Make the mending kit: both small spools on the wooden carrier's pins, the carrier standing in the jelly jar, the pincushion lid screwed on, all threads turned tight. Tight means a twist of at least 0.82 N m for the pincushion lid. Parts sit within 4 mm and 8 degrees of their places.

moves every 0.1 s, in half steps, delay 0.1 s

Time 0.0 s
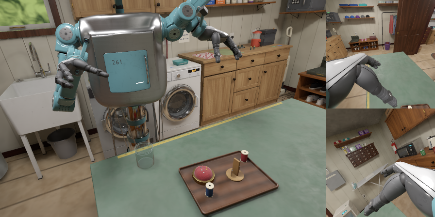C527 R442533376581525447448486415096t515488623i521606624m504606625e376580449 L555535423532579448417498444096t515512623i521394624m504394625e561462476

hold
Lm500502500
Li498500500m500519499
Li496500500m500544485
Li495500500m501554462
Lm502539457
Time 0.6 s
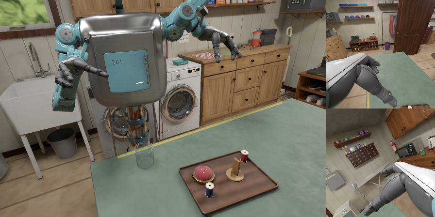C527 R442533376581525447448486415096t515488623i521606624m504606625e376580449 L555535423532579448417498444085t515512623i518395624m504429616e561462476

Li498500500m502516470
Lm501504488
Lm500501493
hold
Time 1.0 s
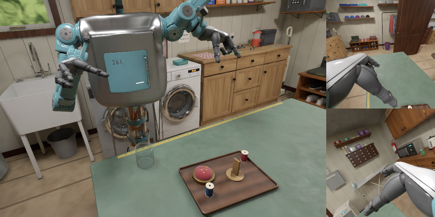C527 R442533376581525447448486415096t515488623i521606624m504606625e376580449 L555535423532579448417498444072t515512623i516395624m506456578e561462476

hold
L499506502499498506500
L495514504498494512500
L493522505498490521500e510506512
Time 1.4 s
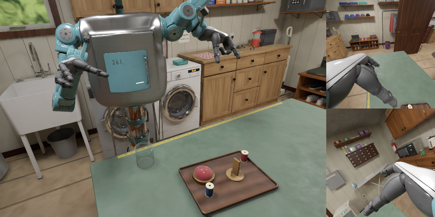C527 R442533376581525447448486415096t515488623i521606624m504606625e376580449 L554536424530580448418495443072t515512623i516394624m506456575e561463477

L486530504497488532500e514508516
L478536507495484540500e520514522
L470538505492478550500e524520526
L462540500490474558500e529528531
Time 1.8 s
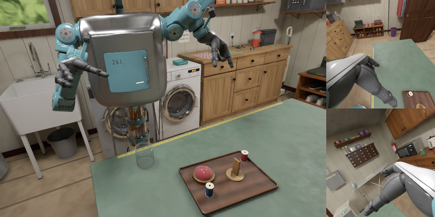C527 R442533376581525447448486415096t515488623i521606624m504606625e376580449 L550543425515584448428473436072t515512623i515394624m506456575e564465480

L449534494486470565500e532532533
L440526484481466574500e534538538
L433512474478460581500e537544542
L430496461477454587500e537552542
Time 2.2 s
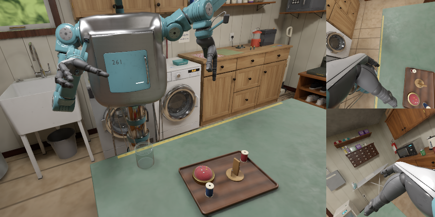C527 R442533376581525447448486415096t515488623i521606624m504606625e376580449 L538549422487578438468438428072t515512623i515394624m506456575e571471486

L436474446474450592500e535560541
L448452432471444598500e534568543
L468430420469438601500e530574541
L496416412470432604500e528582537
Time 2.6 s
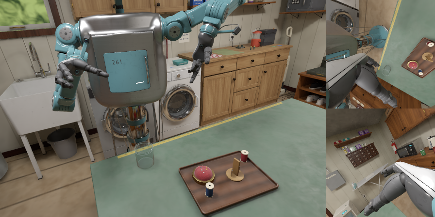C527 R442533376581525447448486415096t515488623i521606624m504606625e376580449 L524541409472547417544429445072t515512623i515394624m506456575e578483495

L531408408473426608500e525590534
L569412412476422610500e519594528
L605428420481420610500e512596524
L633454432485418610500e506598514
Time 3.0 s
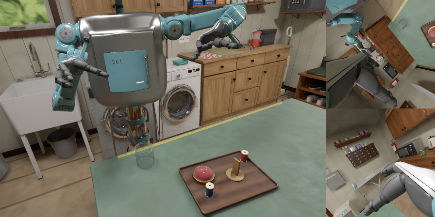C527 R442533376581525447448486415096t515488623i521606624m504606625e375580449 L535521389500517402599485497072t515512623i515394624m506456575e583500501

L652492447492418609500
L657532463502420607500
L649574479510422605500
L628612493518424600500e483592489
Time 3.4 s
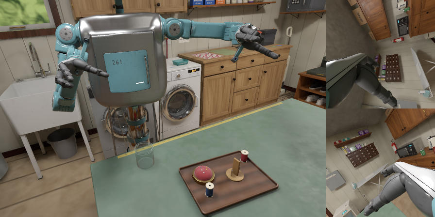C527 R442533376581525447448486415096t515488623i521606624m504606625e376580449 L569523380539533414565556551072t515512623i515394624m506456575e583520503

L597644506526430597500e477594483
L566662517532436594500e472590476
L539660520535444588500e467584472
L514638516534458581500e467574469
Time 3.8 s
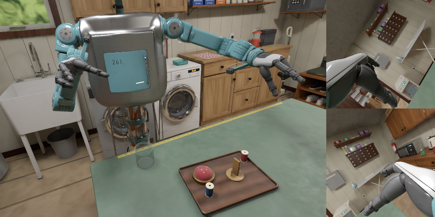C527 R442533376581525447448486415096t515488623i521606624m504606625e376580449 L587555382535576446486561578072t515512623i515394624m506456575e579539500

L492612511531476570500e468560470
L477588506523490560500e472548476
L467568503516500551500e474538480
L463554501512504545500e477532483
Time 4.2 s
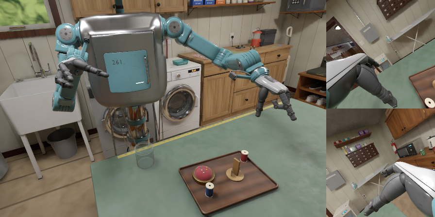C527 R442533376581525447448486415096t515488623i521606624m504606625e376580449 L584579385498594467450528582072t515512623i515394624m506456575e572552494

L463542501508506540500e479526484
L464532499506506535500e481522488
L467524498505506530500e484518487
L471518499502506526500e487516491
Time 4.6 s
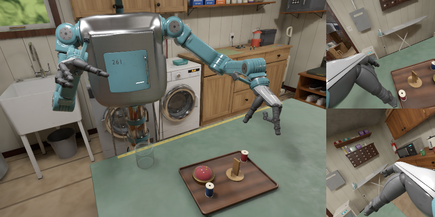C527 R442533376581525447448486415096t515488623i521606624m504606625e376580449 L574587386469591474449508586072t515512623i515394624m506456575e567558491

L476510499500504521500e490512493
L483506498500502513500e494508495
L491502500501502507500e496504495
L497502501e498500499
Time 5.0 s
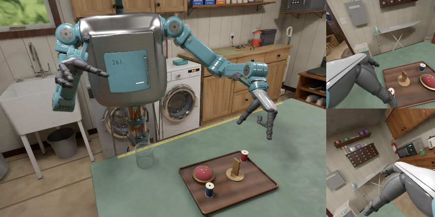C527 R442533376581525447448486415096t515488623i521606624m504606625e376580449 L569589385457587475451500587072t515512623i515394624m506456575e565561489

hold
hold
L500506500
L502528501t500494502i500505502
L501556503t500489502i500511502
